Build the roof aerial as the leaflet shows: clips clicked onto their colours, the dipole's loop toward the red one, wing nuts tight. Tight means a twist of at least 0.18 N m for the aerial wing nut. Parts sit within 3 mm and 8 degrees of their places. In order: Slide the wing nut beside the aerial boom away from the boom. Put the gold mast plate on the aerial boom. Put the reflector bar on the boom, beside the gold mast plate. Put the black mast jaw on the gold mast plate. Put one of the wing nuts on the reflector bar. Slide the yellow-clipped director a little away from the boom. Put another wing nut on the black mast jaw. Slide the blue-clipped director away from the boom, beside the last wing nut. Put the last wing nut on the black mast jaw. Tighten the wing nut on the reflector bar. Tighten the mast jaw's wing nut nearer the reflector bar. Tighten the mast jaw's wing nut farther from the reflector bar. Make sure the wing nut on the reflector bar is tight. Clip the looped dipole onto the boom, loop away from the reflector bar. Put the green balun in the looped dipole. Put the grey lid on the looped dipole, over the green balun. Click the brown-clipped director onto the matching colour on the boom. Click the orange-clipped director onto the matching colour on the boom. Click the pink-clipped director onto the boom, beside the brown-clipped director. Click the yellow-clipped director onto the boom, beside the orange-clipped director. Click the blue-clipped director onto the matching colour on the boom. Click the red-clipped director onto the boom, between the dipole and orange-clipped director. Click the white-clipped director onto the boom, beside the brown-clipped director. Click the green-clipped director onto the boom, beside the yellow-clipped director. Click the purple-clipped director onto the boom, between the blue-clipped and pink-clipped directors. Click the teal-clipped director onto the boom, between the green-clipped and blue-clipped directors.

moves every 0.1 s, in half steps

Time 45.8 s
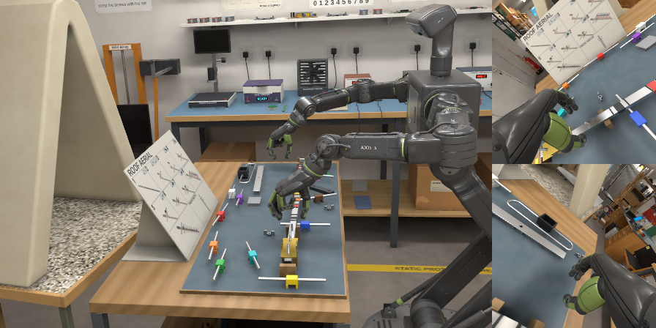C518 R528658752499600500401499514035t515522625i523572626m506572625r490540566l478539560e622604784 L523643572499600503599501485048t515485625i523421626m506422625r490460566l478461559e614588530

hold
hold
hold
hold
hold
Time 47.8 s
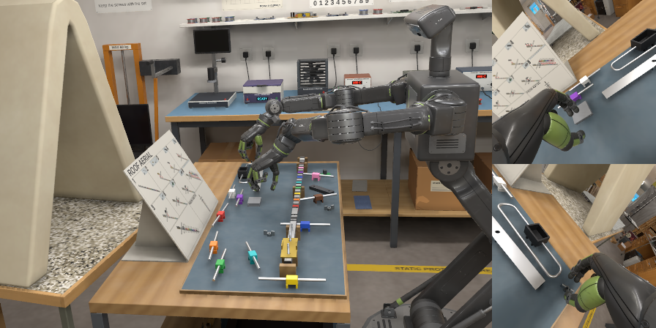C518 R499659758498600499402498479025t515527625i523566626m506567625r490540566l479539560e599607767 L508654659500600501599500489036t515479624i524428626m506428625r490460566l479461559e563587582

L481514625e474520624
L482512615500498503500
L484512600
L488508574
L492504546
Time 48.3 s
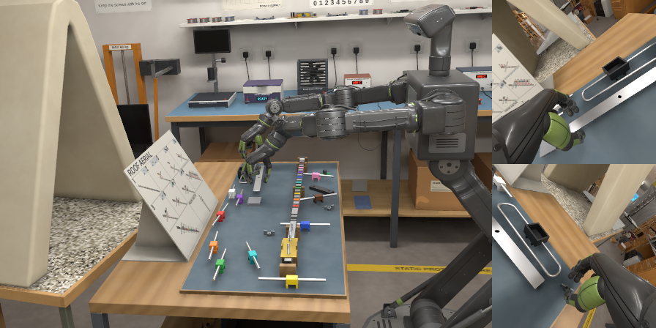C518 R499659758498600499402498479025t515527625i523566626m506567625r490540566l479539560e599607767 L504658685500600501600500491036t515479624i524428626m506428625r490460566l479461559e560593612

L496500520
hold
hold
hold
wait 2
L501498496
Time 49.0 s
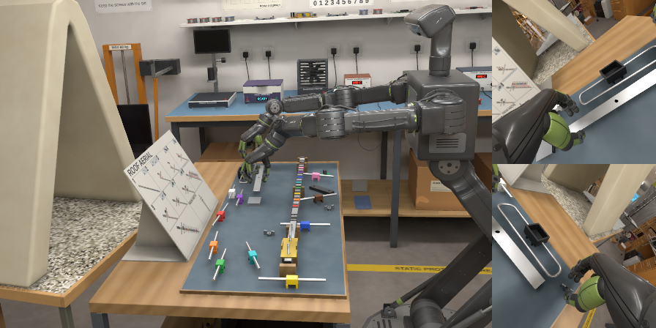C518 R499659758498600499402498479025t515527625i523566626m506567625r490540566l479539560e599607767 L503658688499600501600501491036t515479624i524428626m506428625r490460566l479461559e560594615

L502498494
hold
hold
hold
L501508498501498498500
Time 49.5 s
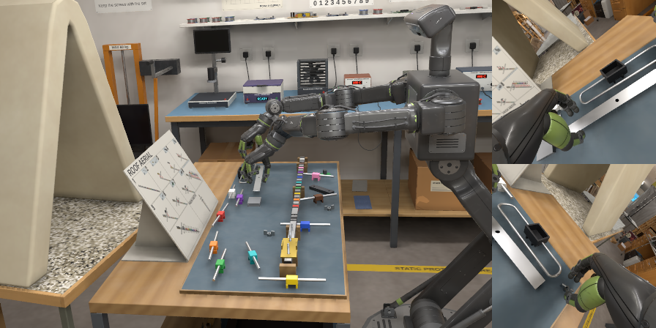C518 R499659758498600499402498479025t515527625i523566626m506567625r490540566l479539560e599607767 L503658687499600501600501491036t515479624i524428626m506428625r490460566l479461559e560594614

L502520501500498497500
L503524500
L503520497
L503510497
L501502498
